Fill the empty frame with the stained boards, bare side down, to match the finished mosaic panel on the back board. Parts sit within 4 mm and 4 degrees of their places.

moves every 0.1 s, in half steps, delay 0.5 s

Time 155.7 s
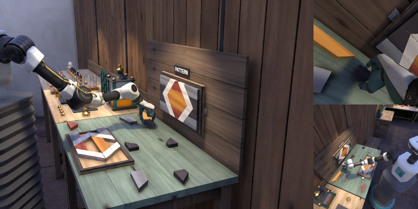C516 R484641680503600501592497539028t515517624i515575625m507544568r490540561l479540555e406591609

R392496449m500501498r499501499l500501499
R389496449
R391498451501498502500
R391498451r500502499l500500499
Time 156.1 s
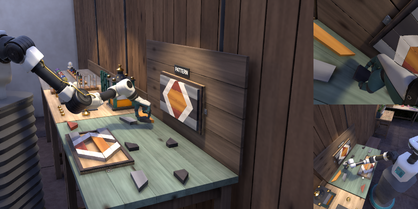C516 R474638675503600501592497539028t515517624i515575625m507544565r491541557l479541552e405594597

R391500451
R389498452
R389500452
R393498454
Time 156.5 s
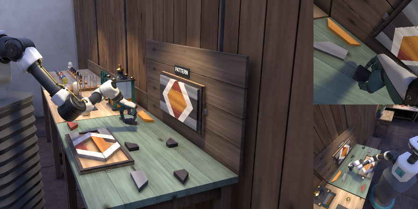C516 R453638665503600502592497539029t515517624i515575625m507545563r490542556l478542551e402595578

R400500456
R412502463
R433504472
R454504481
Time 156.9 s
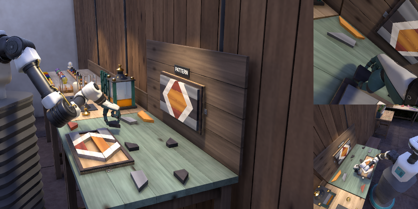C516 R432638655503600502592497540029t515517624i515575625m507545563r490543556l478542551e393598565

R477500492
hold
hold
hold
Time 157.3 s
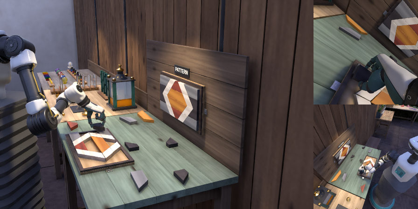C516 R415638647502600502592497540029t515517624i515575625m507545563r490543556l478542551e374605559

hold
R497498502
R496500505
hold
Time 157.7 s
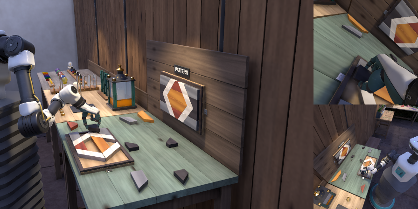C516 R412639646502600502592497540029t515517624i515575625m507545563r490543556l478542551e370605558

R499498506
hold
hold
hold
R496500501497500500500
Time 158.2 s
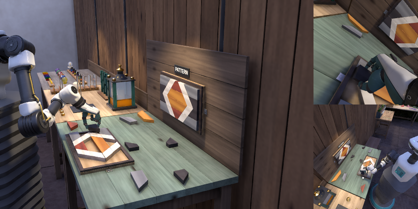C516 R412639646502600502592497540029t515517624i515575625m507545563r490543556l478542551e369606558

R494502502
R495506504497500500500
R497508502
R498508501
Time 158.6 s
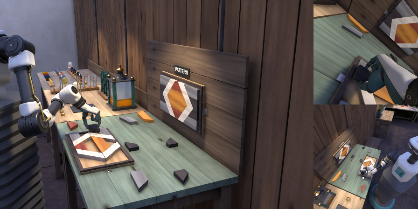C516 R412639646502600502592497540029t515517624i515575625m507545563r490543556l478542551e369606558

R498506501
R498506501
R500506500
R500504500
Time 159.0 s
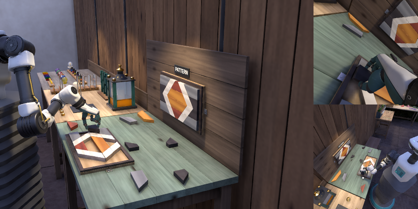C516 R411640646502600500592498540029t515517624i515575625m507545563r490543556l478542551e367607559

R500502500
hold
hold
hold
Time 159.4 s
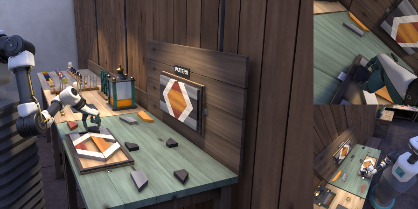C516 R412642646502600500592498540029t515517624i515575625m507545563r490543556l478542551e367607559

Rt501512498i501489498
Rt500499500i500499500
Rt500498500i500502500
Rt500496500i500504500
R498496501t500492500i500510500m500499503r500499502l500499501
R500494503t500493500m500499507r500496504l501498505
R501486504t500496500m500498507r500499505l500499504
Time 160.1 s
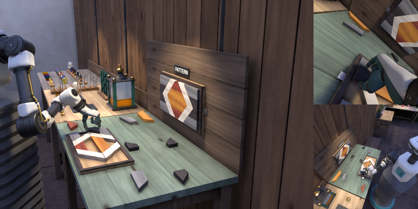C516 R412643646502600500592498540029t515516624i515575625m507545563r490543556l478542551e367606558

R504480509i500501500m500500506r500499503l501498504
R512482523500498500500m500500505r500501504l501499504
R524492540500496500500l501499504
R542496561500494500500r500501503
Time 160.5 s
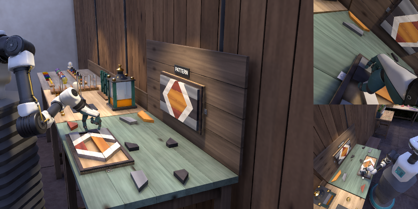C516 R412643645502600500592498540039t515510624i515583625m507544565r490543557l478541551e368606558

R553498577500492500500r500500502
R561496589500492500500l500500501
R562498593500492500500r500499501
R562496593502492499500r500499501
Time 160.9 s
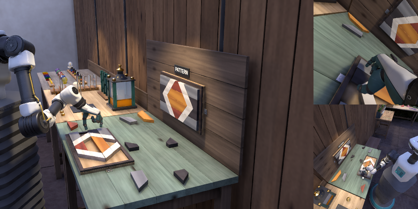C516 R414640648502600500591498541042t515507624i515586625m507543573r490541562l479539557e372607562

R561496592502490499500
R564496592502490499500
R564496592502492499500
R564496592502492499500
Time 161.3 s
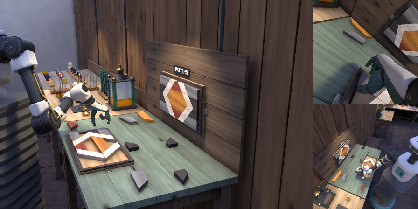C516 R425640663502600500589498545042t515507624i515586625m507543574r490541565l479539559e381608578

R561498589502490499500
R558502584502490499500
R551508574502492499500
R537514555
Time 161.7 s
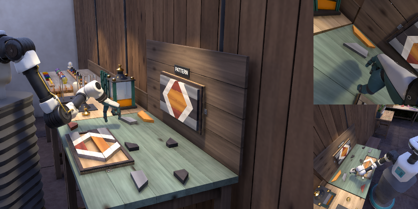C516 R438640681502600501586498551042t515507624i515586625m507543574r490540566l479539560e386606598

R524518537500496497500
R508514519
hold
hold
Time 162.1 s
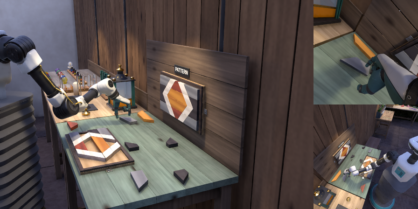C516 R450640699501600501583498556042t515507624i515586625m507543574r490540566l479539560e389600617

R498496497
hold
hold
hold
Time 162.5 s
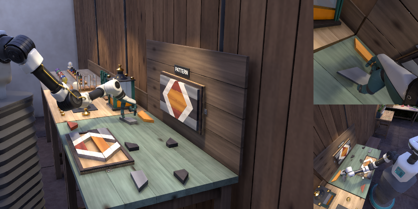C516 R455644706502600501581498558042t515507624i515586625m507543574r490540566l479539560e389597624

R499494496
hold
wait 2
R494514499501500502500t500505500i500495500
R493530500
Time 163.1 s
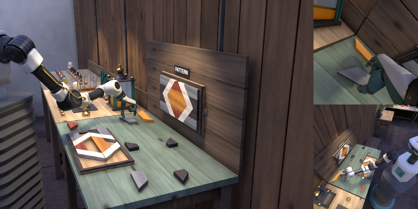C516 R455644706502600501582497558042t515507624i515586625m507543574r490540566l479539560e389598623

R493530497t500505500i500495500
R496512498t500504500i500495500
Ri500495500
Rt500503500i500495500
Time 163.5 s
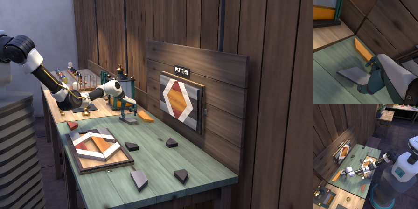C516 R455644705503600501582497558042t515507624i515585625m507543574r490540566l479539560e389598623

Rt500504500i500495500
Rt500501500i500499500
Rt501509499i501492499m500500499r500500499l500501499
R499494498t501517498i502484497m500500497r500500497l501500497
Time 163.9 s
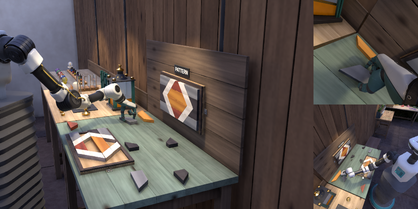C516 R455649705502600502582498558033t515513624i515578625m507543574r490540566l479539560e388598623

R499488498t502522496i503479495l501500497
R499478498i502479495m500500497r500500497l501501497
R497464500t502523495i502477494m500500497r500500497l501500497
R496454498m500500497l500500498
R493450493m500500497r500500497l500500498
R489456485
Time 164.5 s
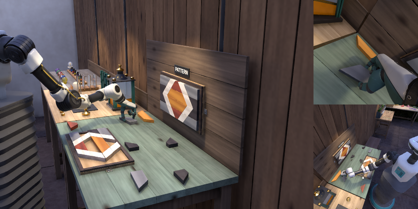C516 R455649705502600502582498558029t515516624i515575625m507543572r490540564l479539558e388598623

R477472472m500500497r500501497l500501498
R465486454
R448496434500498500500t501522496m500500497l500501498
R437496420m500501498r499501499
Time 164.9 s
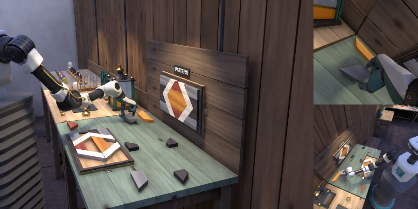C516 R455642705502600502582497558028t515516624i515575625m507543568r490540560l479539555e390598622

R430498410500498500500
R429498408500498500500
R430498410i503478495m500501499r500501499l500501499
R431498411
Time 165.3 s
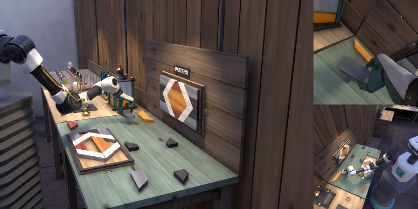C516 R450638699502600502582497558028t515516624i515575625m507544565r491541557l479540552e389602611

R431498411498498501500
R431498411
R430498413500498500500
R430498413500498500500
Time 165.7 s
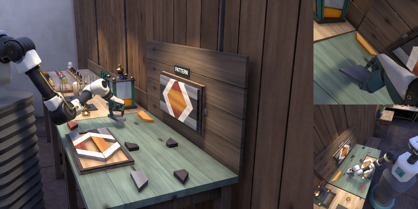C516 R437638681503600502581497559029t515516624i515575625m507544563r490542557l478541551e387606589

R429500411
R431500414500498503500
R437500420
R445498431498498501500
